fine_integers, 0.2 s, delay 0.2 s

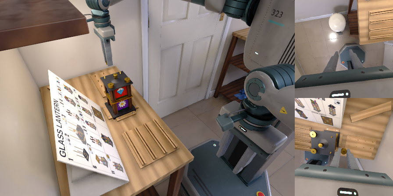R 557 -470 217, 0 0 -100, 7 -100 0, 23. L 406 140 178, 0 0 -100, 6 -100 -1, 46. Base. Camera 719 265 630, -33 -67 -66, -90 45 -1
55744,-47037,21718,31386,1086,-3,2327,40635,14011,17848,-31350,-1003,17,4552,0,0,0

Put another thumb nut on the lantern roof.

59883,-40939,21852,31393,1103,6,1348,40686,14053,17801,-31356,-1006,23,4552,-3,5,2
